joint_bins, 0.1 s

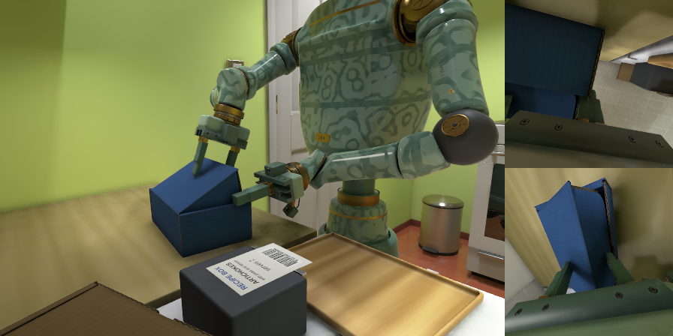R joints 64 7 -76 89 74 -110 17, 495 26 126, 36 2 -93, -93 -4 -36, 63. L joints 33 33 -82 104 -25 -90 127, 482 140 94, 99 6 -15, -6 100 1, 0. Torso joints 359. Base. Camera 743 677 279, -47 -86 -20, -88 48 -3

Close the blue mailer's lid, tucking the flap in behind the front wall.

128 127 129 125 134 126 127 143 128 128 128 128 128 128 128 1 128 128 128 128
